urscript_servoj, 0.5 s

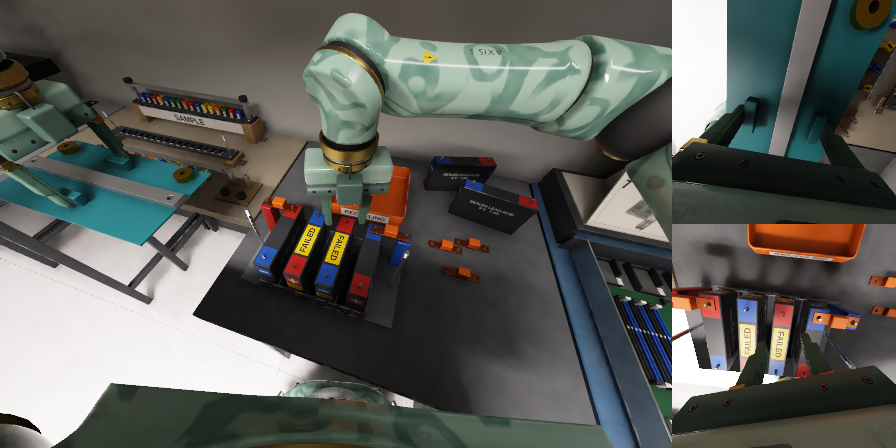R joints 109 13 -88 105 -117 112 50, 406 6 157, 0 0 -100, 11 -99 0, 46. L joints 108 78 -78 109 150 -138 -19, 421 420 208, 0 0 -100, 97 -24 0, 99. Torso joints 277. Base. Head 4 53. Camera 166 6 453, 60 4 -80, 7 -100 0
servoj([1.8984, 0.2236, -1.5389, 1.8343, -2.0454, 1.9507, 0.8689]) # right
rq_move(149) # right
servoj([1.8863, 1.3585, -1.3678, 1.9009, 2.6225, -2.4041, -0.3368]) # left
rq_move(25) # left
set_torso([0.277])
set_base([0.000, 0.000, 0.0000])
set_head([0.0681, 0.9252])

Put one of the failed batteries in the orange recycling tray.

servoj([1.8092, 0.0199, -1.5348, 1.7048, -2.1422, 1.9425, 1.2962]) # right
servoj([1.8903, 1.3586, -1.3670, 1.9019, 2.6274, -2.4073, -0.3331]) # left
rq_move(48) # left
set_base([0.000, 0.000, 0.0002])
